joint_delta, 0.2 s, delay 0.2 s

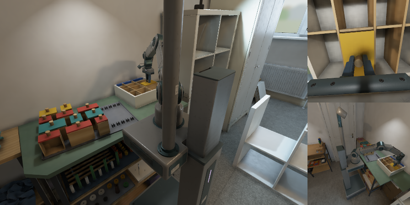R joints 40 57 17 64 -16 61 -111, 621 -346 129, 0 1 -100, 100 -3 0, 20. Torso joints 611. Base. Camera -382 501 617, 65 -59 -48, -68 -74 -2

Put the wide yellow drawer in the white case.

R499509499502498489501480
